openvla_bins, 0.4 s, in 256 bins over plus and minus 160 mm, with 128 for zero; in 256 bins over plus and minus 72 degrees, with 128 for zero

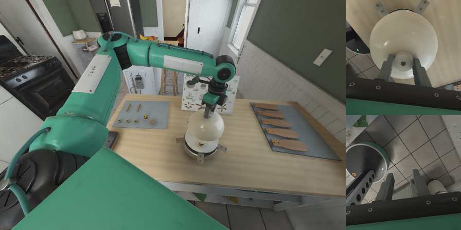R 581 407 126, 1 70 71, 86 36 -37, 38. L 169 -9 537, 0 70 71, 70 -51 50, 38. Base. Head 30 45. Camera 678, 0 -71 -71

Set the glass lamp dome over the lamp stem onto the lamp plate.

128 127 128 128 128 128 88 129 149 148 128 128 128 64 128 128 128 128 128
